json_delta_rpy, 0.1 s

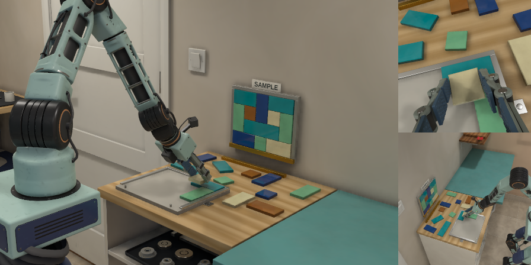R 570 25 67, 65 0 -76, 0 -100 0, 48. Base. Camera -573 -982 640, 72 63 -28, 66 -75 2

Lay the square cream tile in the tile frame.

{"arm": {"position": {"x": -4.7, "y": 8.5, "z": -2.8}, "grip": 0.28}}
